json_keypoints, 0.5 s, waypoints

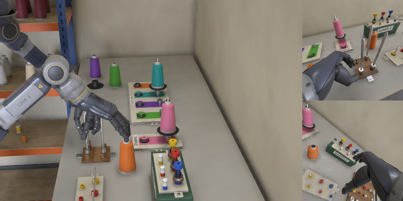R 478 -406 1087, 0 0 -100, 100 -1 0, 96, tips 15 -12 123, 21 106 124, 4 106 125, -13 107 122, -28 104 102. L 398 -46 910, -1 -50 -87, -100 1 1, 29, tips 15 -25 124, 24 -68 125, 6 -69 125, -10 -40 66, -22 -39 60. Base. Camera 530 -1515 1693, 6 91 -41, 100 -8 -1
{"right": {"points": [478.1, -406.0, 1206.6, 419.8, -405.2, 1086.8, 535.8, -406.2, 1086.5], "thumb": [15.0, -12.0, 123.1], "index": [21.1, 105.6, 124.2], "middle": [4.0, 106.3, 125.3], "ring": [-12.5, 106.7, 121.6], "little": [-28.1, 104.4, 102.2]}, "left": {"points": [398.6, 14.5, 1014.1, 373.4, -45.5, 910.4, 422.2, -45.7, 910.2], "thumb": [15.0, -25.0, 124.3], "index": [23.5, -68.5, 125.2], "middle": [6.4, -69.1, 125.2], "ring": [-9.8, -40.2, 66.4], "little": [-21.6, -39.1, 59.9]}, "base": [0.0, 0.0, 0.000]}

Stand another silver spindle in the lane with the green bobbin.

{"right": {"points": [478.1, -406.2, 1206.6, 419.8, -405.3, 1086.7, 535.8, -406.3, 1086.4], "thumb": [14.9, -12.0, 123.1]}, "left": {"points": [399.5, -10.4, 991.4, 375.3, -70.5, 887.5, 424.3, -70.8, 887.8], "thumb": [15.4, -25.2, 123.8], "index": [23.6, -68.6, 125.2], "middle": [6.3, -69.0, 124.8], "ring": [-9.9, -41.0, 66.0], "little": [-21.5, -39.1, 60.0]}, "base": [-0.1, 0.0, 0.000]}
